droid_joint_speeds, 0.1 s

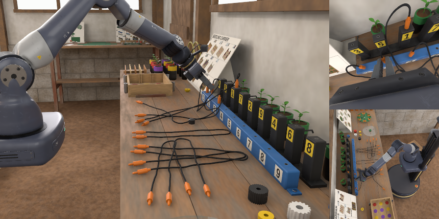R joints -27 56 61 -41 28 57, 723 260 93, 69 0 -72, 1 -100 1, 11. Torso joints 484. Base. Camera 391 -924 373, 12 95 -30, 99 -12 0

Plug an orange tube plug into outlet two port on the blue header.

[0.01, 0.05, -0.04, -0.06, -0.01, 0.03, 1.00, 0.000, 0.000, 0.000, 0.00]
